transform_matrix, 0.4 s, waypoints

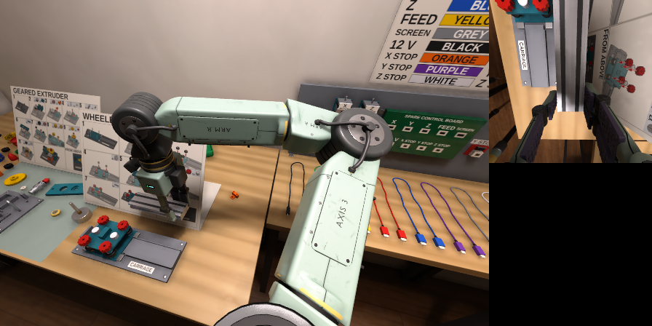R 480 259 124, -1 0 -100, 100 -1 -1, 39. Base. Camera 241 21 522, 73 18 -66, 24 -97 0
matrix: 0.007 1.000 -0.006 0.480 1.000 -0.007 -0.002 0.259 -0.002 -0.006 -1.000 0.124; gripper: 0.039
base: 0.000 0.000 0.000

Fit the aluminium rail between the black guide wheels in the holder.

matrix: 0.013 1.000 -0.003 0.478 1.000 -0.013 0.001 0.259 0.001 -0.003 -1.000 0.126; gripper: 0.028
base: -0.070 -0.003 0.002
